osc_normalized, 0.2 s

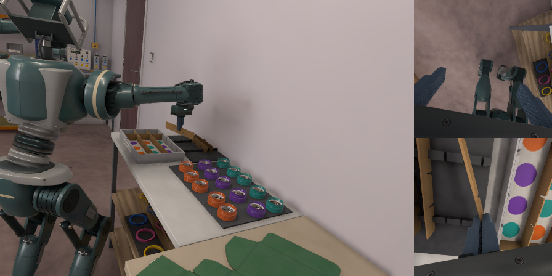R 451 -430 111, 0 0 -100, -82 57 0, 2. L 359 211 301, 0 0 -100, 0 -100 0, 110. Base. Camera -888 -662 499, 95 6 -30, 10 -98 15

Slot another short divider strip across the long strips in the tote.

[-0.045, 0.113, -0.001, -0.003, -0.003, 0.229, 1.00, 0.000, 0.000, 0.000, 0.000, 0.000, 0.000, -1.00, 0.000, 0.000, 0.000]
